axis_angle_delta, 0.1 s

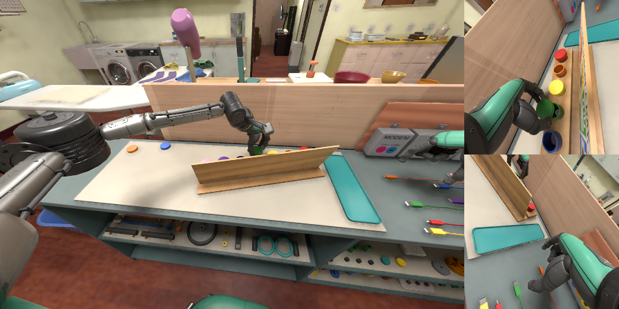R 531 -423 139, 0 0 -100, 72 70 1, 52, tips 15 1 124, 15 93 126, 6 44 74, -10 40 66, -22 40 59. L 595 25 91, 1 1 -100, -82 58 0, 40, tips 15 -19 124, 23 -73 125, 6 -73 125, -10 -43 56, -22 -42 51. Base. Head 12 34. Camera 159 18 464, 71 17 -68, 20 -98 -3

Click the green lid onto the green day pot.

right position: 0.0 0.0 0.0; gripper: 5.2; thumb: 0.0 0.0 0.0; middle: 0.0 0.0 0.0; ring: 0.0 0.0 0.0; little: 0.0 0.0 0.0
left position: -0.1 0.0 -0.1; rotation: 0.20 -0.98 0.01 0.7; gripper: 2.5; thumb: 0.1 -1.2 -0.2; index: 0.0 0.6 -0.1; middle: 0.1 0.6 -0.2; ring: 0.0 0.0 0.0; little: 0.0 0.0 0.0
base: 0.0 0.0 0.0
